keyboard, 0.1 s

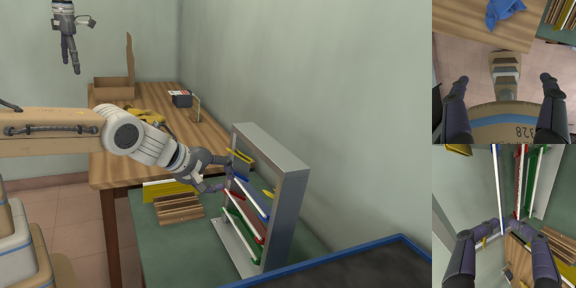R 51 382 579, 68 59 44, -60 79 -14, 16, tips 0 -16 146, 0 16 147. L -443 220 934, 0 100 0, 60 0 -80, 126, tips 0 75 146, 0 -74 147. Base. Camera 574, 4 44 90, 100 -8 0

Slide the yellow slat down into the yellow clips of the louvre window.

R> a8 f5 w9 i1 e3 j2 x1 L> d1 w1
